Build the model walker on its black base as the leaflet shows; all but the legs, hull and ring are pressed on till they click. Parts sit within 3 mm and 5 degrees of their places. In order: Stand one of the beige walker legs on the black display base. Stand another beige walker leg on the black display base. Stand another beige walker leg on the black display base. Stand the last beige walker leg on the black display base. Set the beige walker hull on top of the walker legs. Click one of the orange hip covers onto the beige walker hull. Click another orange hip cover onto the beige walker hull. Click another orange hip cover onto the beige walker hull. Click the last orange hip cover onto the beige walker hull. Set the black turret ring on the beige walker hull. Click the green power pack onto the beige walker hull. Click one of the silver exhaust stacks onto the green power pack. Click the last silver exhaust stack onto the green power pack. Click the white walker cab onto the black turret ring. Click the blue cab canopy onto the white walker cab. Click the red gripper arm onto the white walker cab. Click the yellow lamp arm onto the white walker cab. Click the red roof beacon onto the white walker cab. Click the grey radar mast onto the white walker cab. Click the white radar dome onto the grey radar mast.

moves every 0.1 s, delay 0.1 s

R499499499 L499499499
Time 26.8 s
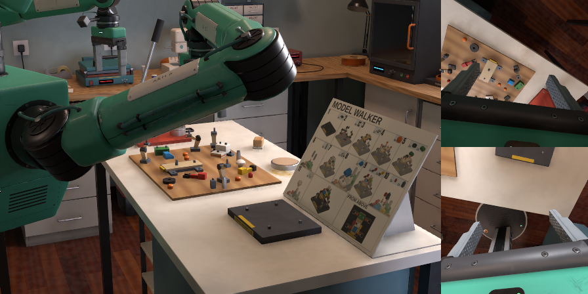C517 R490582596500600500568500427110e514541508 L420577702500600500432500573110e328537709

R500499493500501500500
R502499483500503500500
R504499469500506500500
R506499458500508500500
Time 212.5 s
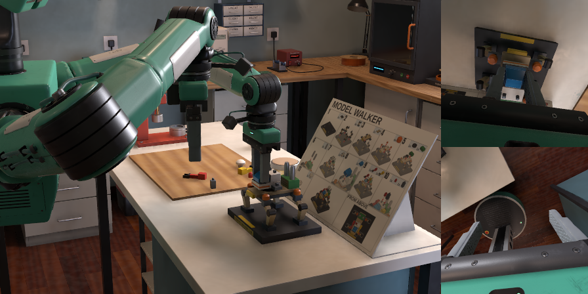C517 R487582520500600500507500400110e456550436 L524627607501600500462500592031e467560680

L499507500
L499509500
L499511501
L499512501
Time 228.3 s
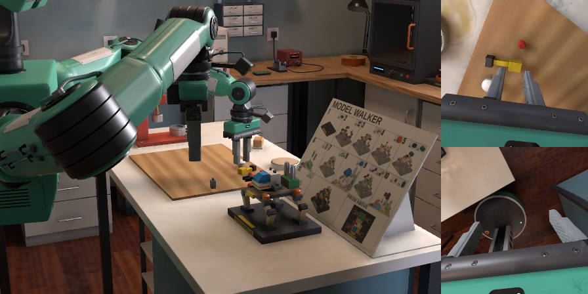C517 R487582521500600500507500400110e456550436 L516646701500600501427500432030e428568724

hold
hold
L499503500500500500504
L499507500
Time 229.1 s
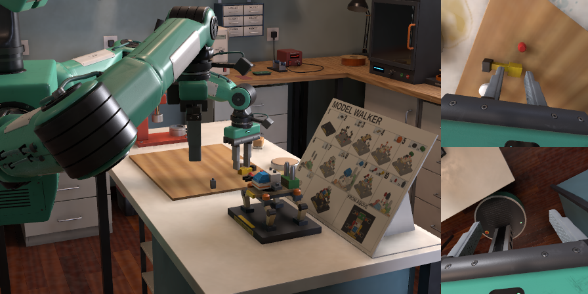C517 R487582521500600500507500400110e456550436 L516651701500600501427500432034e429571724

hold
L499500500
hold
hold
L499499500500500499466
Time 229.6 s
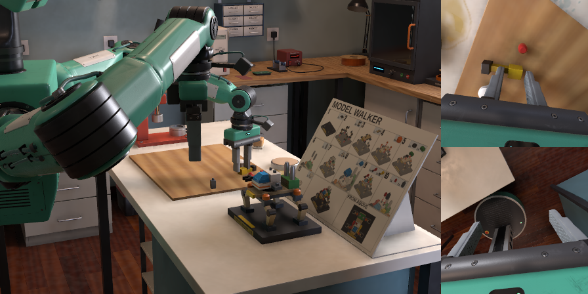C517 R487582521500600500507500400110e456550436 L516652701500600501427500432034e429571724

hold
hold
hold
L499497499
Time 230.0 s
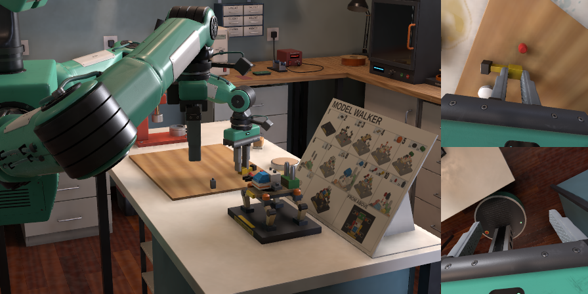C517 R487582521500600500507500400110e456550436 L516652701501600501427501432021e429571724

L499488499
L499477498500501500500
L500467493500504500500e502485497
L501461488500508500500
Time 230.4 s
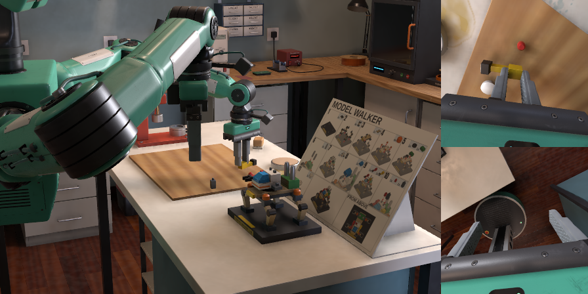C517 R487582521500600500507500400110e456550436 L516644700501600501425501434021e428567724

L502464485500513501500
L502472484500517501500
L502480485500519500500
L502483486500520500500
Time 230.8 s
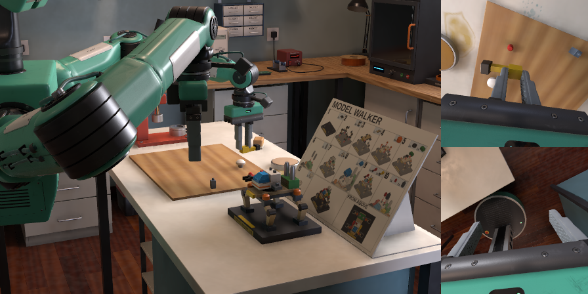C517 R487582521500600500507500400110e456550436 L517631694500600501412501453021e429563723

L502484486500519500500
L502485486500519500500
L502486485500519500500e507493494
L501487484500519500500e508492493
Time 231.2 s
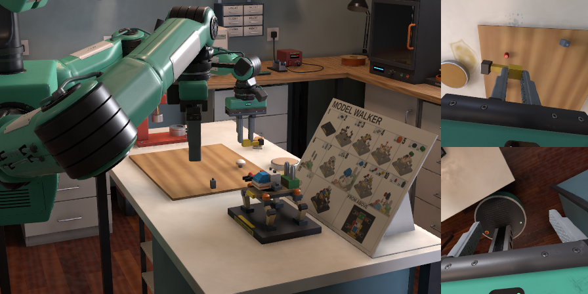C517 R487582521500600500507500400110e456550436 L519625688500600501402501480021e432560721

L502488484500519500500
L502488484500519500500
L502489484500519500500
L502489483499519500500
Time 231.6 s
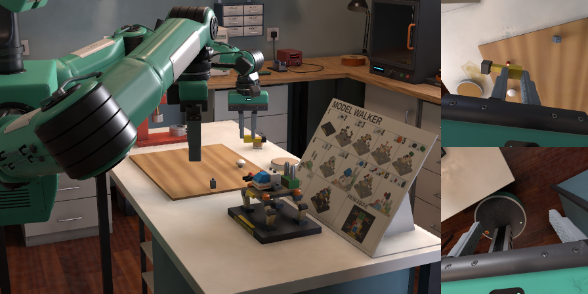C517 R487582521500600500507500400110e456550436 L520620681501600501400500508021e434558718

L502490482499519500500
L502490482500519500500
L502491482500519500500e510495491
L502491482500519500500
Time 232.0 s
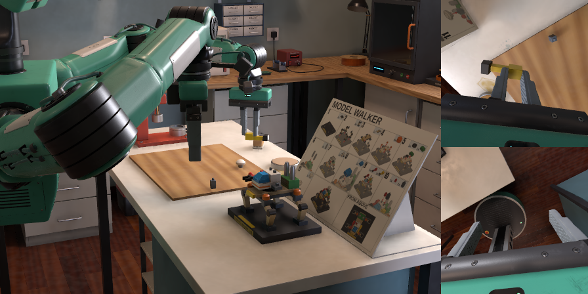C517 R487582521500600500507500400110e456550436 L521616673500600500407500536021e438557715

L502491482500519500500
L502492482500519500500
L503493482500519500500
L503493481500519500500
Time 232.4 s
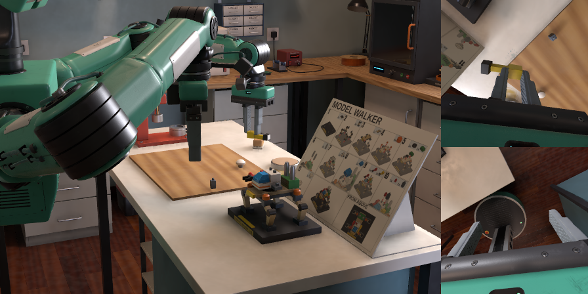C517 R487582521500600500507500400110e456550436 L522613665500600501421500561021e442556712

L502494481500519500500
L502494482500519500500e509495490
L502494482500519500500e510496489
L503493481499519500500e511499489
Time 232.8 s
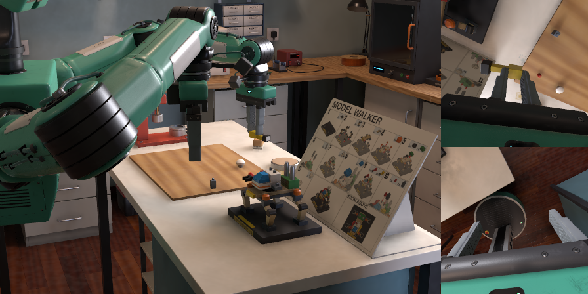C517 R487582521500600500507500400110e456550436 L524611657500600501441500581021e446555708

L503495481499519500500
L502495482500519500500
L502496481500519499500
L502495480500519499500
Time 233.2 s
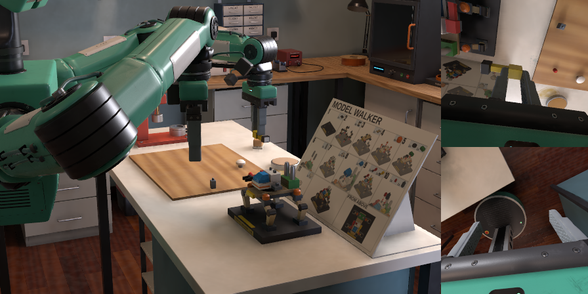C517 R487582521500600500507500400110e456550436 L525609649501600500467500594021e450555704

L502496480500519500500
L503497481500519500500
L503497481500519500500e511499486
L502497482500519500500e510498487
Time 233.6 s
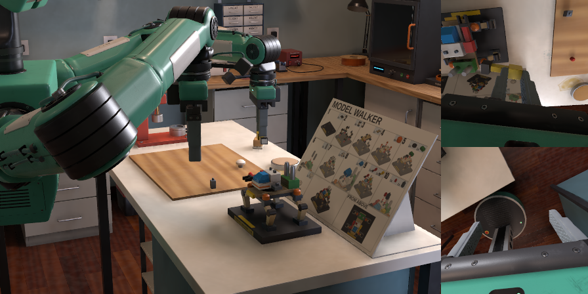C517 R487582520500600500507500400110e456550436 L527608640501600500495500600021e454555699

L502497481500519500500e510500487
L502499481500519500500e510502487
L502500481500519500500e511503486
L503499481499519500500e510504487
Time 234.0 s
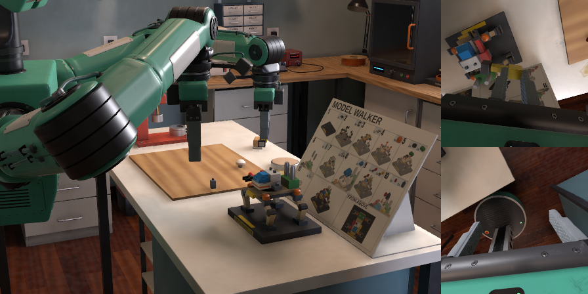C517 R487582520500600500507500400110e456550436 L528608632500600500523499597021e458555693

L503499481499519499500e510504487
L502499481500518499500e510503486
L502500481500519500500e510503485
L502501481500519500500e510502484
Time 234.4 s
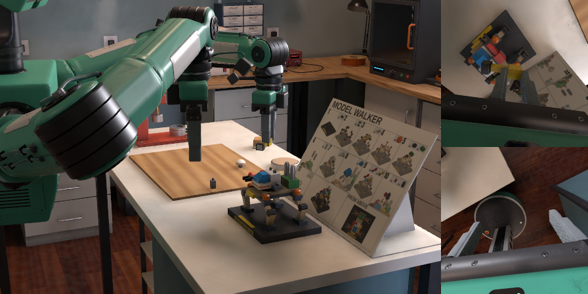C517 R487582520500600500507500400110e456550436 L530608623501600500550500587021e462556688

L503502481500519500500
L502502481500519499500
L502503482500519499500
L502504482500519500500
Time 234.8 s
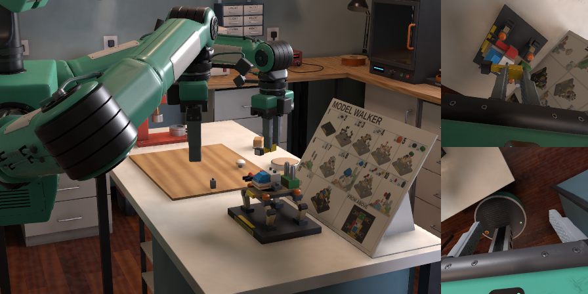C517 R487582520500600500507500400110e456550436 L531609615501600500572499569021e466557681

L502505482500519500500
L502507482500519500500
L503511481499517499500
L503515479499515499500e509509483
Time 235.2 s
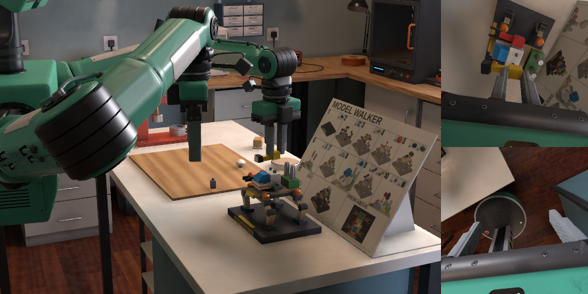C517 R487582520500600500507500400110e456550436 L533613606501600500588499547021e469560675

L502518484500510500500e507507485
L500518490500504500500
L499515496
L499511499
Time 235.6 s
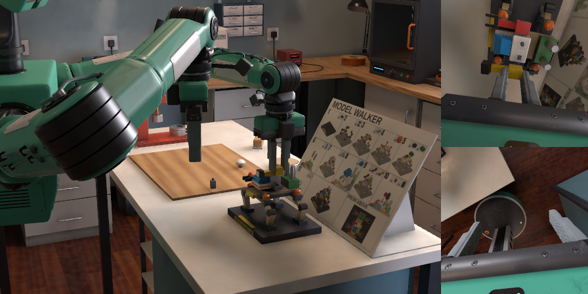C517 R487582520500600500507500400110e456550436 L534620601501600500592500539021e471564671

L499507501
L499504501
hold
hold
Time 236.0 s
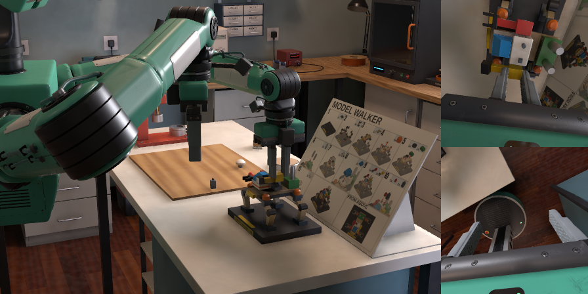C517 R487582520500600500507500400110e456550436 L534623601501600500592499539021e472565671

L499499501500501500500
hold
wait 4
L498499502
hold
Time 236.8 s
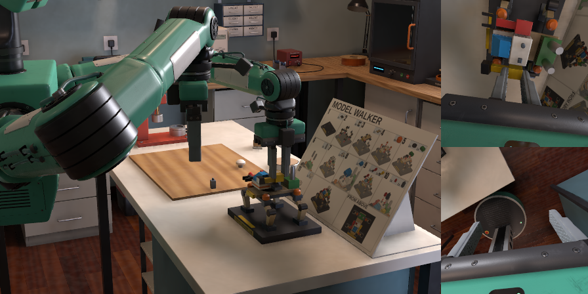C517 R487582520500600500507500400110e456550436 L534623601501600500592500538021e471565671

hold
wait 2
L499500501
L499502501
L499504502
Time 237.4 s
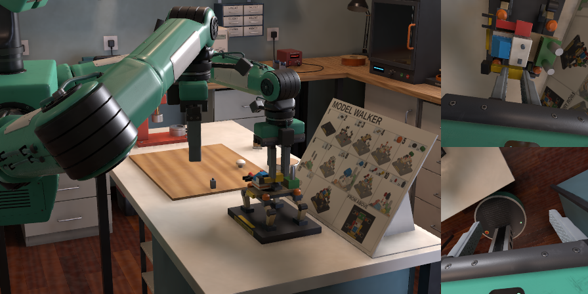C517 R487582520500600500507500400110e456550436 L534623601501600500592499538021e471565672

L499504501
L498504501
L498505500
L499505501
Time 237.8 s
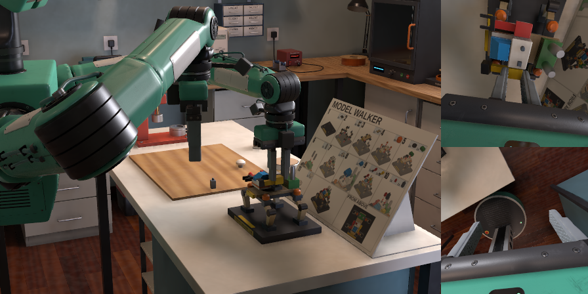C517 R487582520500600500507500400110e456550436 L534625602501600500592499538021e472567672

L499504501
L499506501
L499508500
L499510500
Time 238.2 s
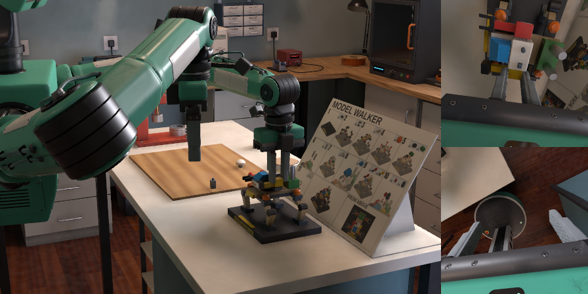C517 R487582520500600500507500400110e456550436 L534626602501600500592499538021e472567672

L499512500
L499513500
L499500501
hold
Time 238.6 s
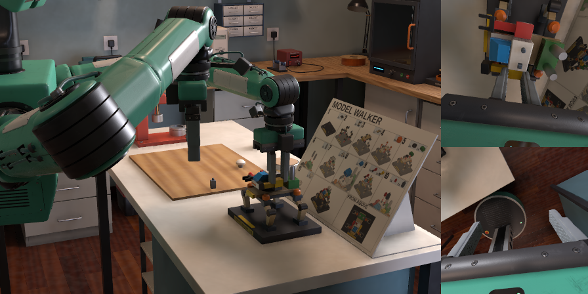C517 R487582520500600500507500400110e456550436 L534626602501600500592499538021e472567672

hold
hold
L499500500500500500500
hold
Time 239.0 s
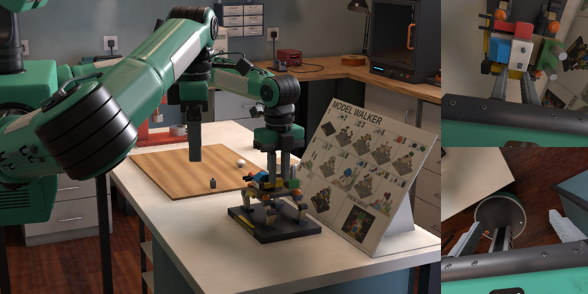C517 R487582520500600500507500400110e456550436 L534626602501600500592499538021e472567672

L499500500500500500510
L499500501500500500509
hold
hold
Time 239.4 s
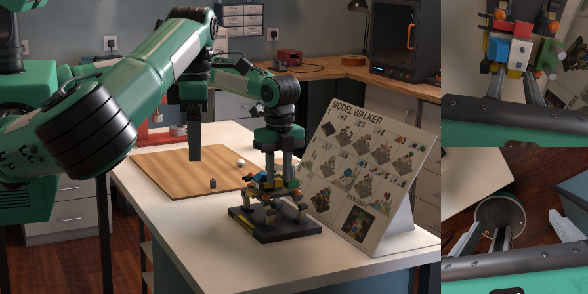C517 R487582520500600500507500400110e456550436 L534626602501600500592499538030e472567672

L498494502
L498484503
L497474511
L495470523500499500500
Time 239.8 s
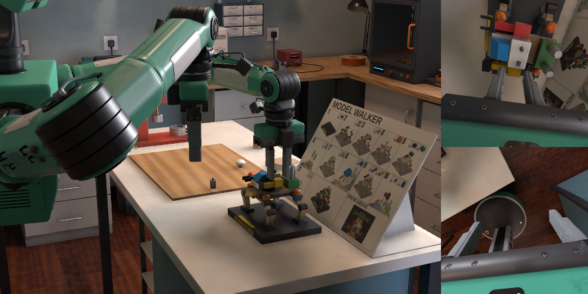C517 R487582520500600500507500400110e456550436 L534621604501600500592499538030e471565673

L494472537e487487525
L493479547499499500500e483490532
L492487553500498500500e480495536
L491494555500498500500e479500536
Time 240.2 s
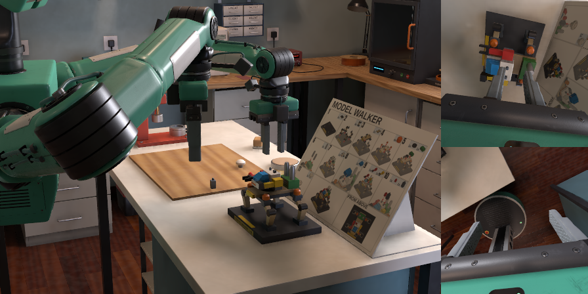C517 R487582521500600500507500400110e456550436 L531612622501600500592499540030e463560687

L492499556500498500500e478504535
L492503556e477505533
L492506556500498500500e477507531
L491509555e477508529
